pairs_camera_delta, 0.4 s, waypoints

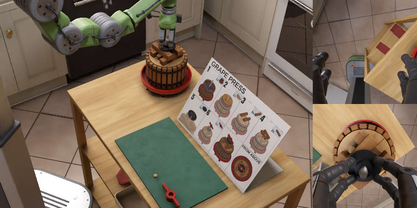R 45 -255 1823, -1 71 70, 13 -70 70, 31, tips 18 -24 147, 18 23 147, -18 23 146, -18 -24 146. L -276 -447 1923, -1 71 71, 92 28 -26, 126, tips 18 74 147, 18 -74 147, -18 -74 147, -18 74 147. Base. Camera 1328, 1 -71 -71

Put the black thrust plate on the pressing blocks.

R: position x=+1 y=-8 z=-15 rotation rx=-0.1 ry=-1.0 rz=-0.8 grip=+1 thumb thumb_x=+0 thumb_y=+2 thumb_z=+0 index index_x=+0 index_y=+2 index_z=+1 middle middle_x=+0 middle_y=+3 middle_z=+1 ring ring_x=+0 ring_y=-1 ring_z=+0 | L: position x=+1 y=+0 z=+1 rotation rx=+0.0 ry=+0.0 rz=+0.0 | base forward=+0 left=+0 turn_left=+0.0
